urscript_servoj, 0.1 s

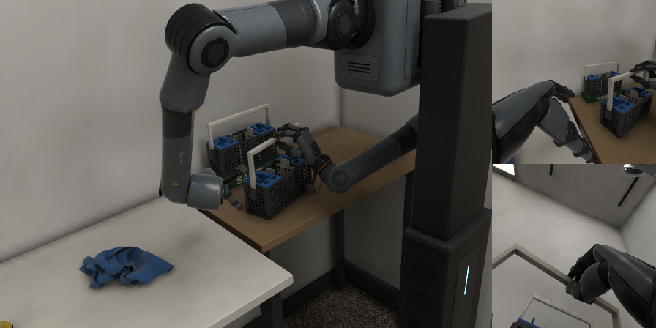R joints -10 3 -61 74 30 77 -43, 395 71 214, 98 22 2, -1 -4 100, 6, tips 16 34 123, 24 56 125, 6 57 124, -14 43 56. L joints 1 100 -68 101 -130 -46 -126, 313 349 178, 21 -61 -77, -95 6 -31, 96, tips 17 13 122, 29 -106 123, 6 -107 125, -18 -107 121. Torso joints 910. Camera -555 944 741, 71 -56 -42, -65 -76 -10
servoj([-0.1804, 0.0489, -1.0592, 1.2853, 0.5242, 1.3478, -0.7512]) # right
rq_move(238) # right
set_thumb([0.016, 0.034, 0.123]) # right
set_index([0.024, 0.056, 0.125]) # right
set_middle([0.006, 0.057, 0.124]) # right
set_ring([-0.014, 0.043, 0.056]) # right
servoj([0.0210, 1.7399, -1.1872, 1.7614, -2.2631, -0.7989, -2.1942]) # left
rq_move(0) # left
set_thumb([0.017, 0.013, 0.122]) # left
set_index([0.029, -0.106, 0.123]) # left
set_middle([0.006, -0.107, 0.125]) # left
set_ring([-0.018, -0.107, 0.121]) # left
set_torso([0.910])

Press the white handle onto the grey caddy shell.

servoj([-0.1789, 0.0470, -1.0587, 1.2812, 0.5253, 1.3488, -0.7508]) # right
rq_move(255) # right
set_thumb([0.024, 0.073, 0.103]) # right
set_index([0.022, 0.032, 0.113]) # right
set_middle([0.006, 0.039, 0.114]) # right
set_ring([-0.013, 0.043, 0.057]) # right
servoj([0.0213, 1.7400, -1.1873, 1.7613, -2.2638, -0.7987, -2.1930]) # left
